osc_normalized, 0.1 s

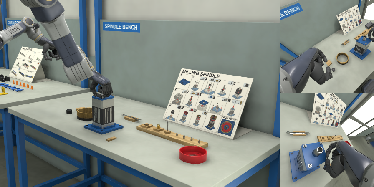R 478 -33 1011, 1 1 -100, 68 -73 0, 0, tips 16 36 105, 22 56 108, 6 44 66, -9 41 58, -21 41 53. L 462 352 1152, -8 -33 -94, -97 25 -1, 8, tips 18 -30 106, 18 -64 108, 6 -43 74, -10 -40 66, -21 -39 59. Base. Camera -478 -1222 1382, 70 68 -22, 70 -71 1

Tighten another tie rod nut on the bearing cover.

[0.002, 0.005, 0.000, 0.000, -0.001, -0.314, 1.00, 0.013, 0.002, 0.003, 0.000, 0.000, 0.000, 0.000, 0.006, 0.000, -0.006, 0.005, -0.009, 0.000, 0.000, 0.000, 0.000, 0.000, 0.000, 0.000, 0.000, 0.000, 0.82, 0.000, 0.000, 0.000, 0.000, 0.000, 0.000, 0.000, 0.000, 0.000, 0.000, 0.000, 0.000, 0.000, 0.000, 0.000, 0.000, 0.000, 0.000]
